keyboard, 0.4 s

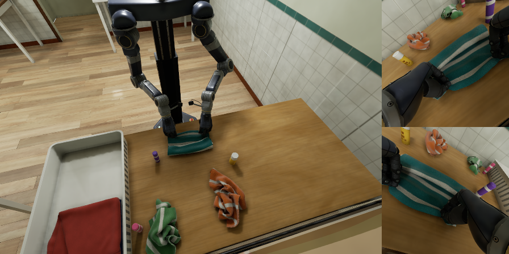R -111 915 618, 17 98 3, 17 0 -98, 0, tips 13 44 124, 19 51 126, 4 51 125, -13 47 122, -28 49 110. L 54 915 641, -18 98 -2, -7 0 100, 0, tips 14 -49 122, 22 -51 126, 4 -58 124, -13 -51 122, -28 -52 109. Base. Camera 1733, -1 80 59, 100 1 0

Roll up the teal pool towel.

R> d1 r2 thumb -1 0 2 L> r1
